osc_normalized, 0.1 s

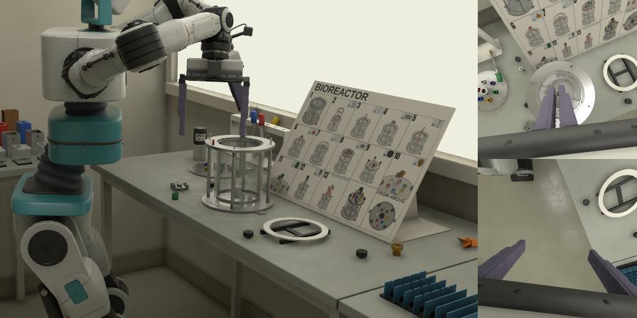R 339 -346 281, -5 -25 -97, 98 -17 0, 128. L 471 -12 283, 37 6 -93, 17 -99 0, 7. Base. Camera 108 -1902 607, 18 95 -24, 98 -18 4

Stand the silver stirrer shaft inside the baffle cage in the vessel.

[0.000, 0.000, 0.000, 0.000, 0.000, 0.000, -1.00, 0.000, 0.001, -0.038, 0.000, 0.000, 0.000, 1.00, 0.000, 0.000, 0.000]
